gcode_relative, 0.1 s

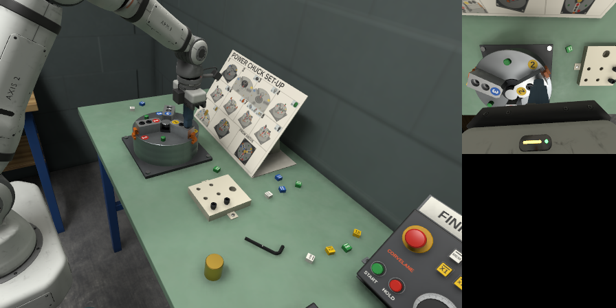R 586 136 997, 0 0 -100, -1 -100 0, 0. Base. Camera 146 -556 1474, 55 60 -58, 79 -61 12

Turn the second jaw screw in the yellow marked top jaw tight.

G91 G1 X0.9 Y0.4 Z-1.6 A0.3 B0.0 C-10.0 S0.3
